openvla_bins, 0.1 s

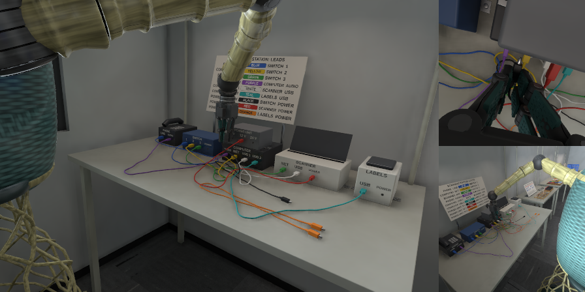R 26 -35 1174, -4 96 28, 79 20 -58, 11. Base. Camera 1188, 4 -96 -27

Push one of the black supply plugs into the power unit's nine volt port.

128 128 128 128 128 128 0 128 128 128
